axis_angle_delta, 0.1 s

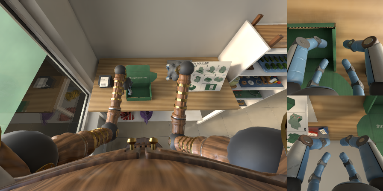R 670 -238 1138, 57 0 -82, 58 71 41, 45, tips 0 -32 179, 32 0 179, 0 32 179, -32 0 179. L 632 153 940, 2 0 -100, -71 70 -2, 66, tips 0 42 178, 43 0 179, 0 -43 179, -42 0 178. Base. Head -1 62. Camera 100 -2 1835, 47 -1 -88, -2 -100 0

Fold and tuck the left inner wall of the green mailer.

right position: 0.0 0.0 0.0; gripper: 4.5; thumb: 0.0 -0.1 0.0; index: 0.0 0.1 0.0; middle: 0.0 0.0 0.0; ring: 0.0 0.0 0.0
left position: -0.1 2.3 1.5; rotation: 0.03 0.05 1.00 1.0; gripper: 6.5; thumb: 0.0 -0.1 0.0; index: 0.0 0.0 0.0; middle: 0.0 0.0 0.0; ring: 0.0 0.0 0.0
base: 0.0 0.0 0.0
head: 0.1 0.0
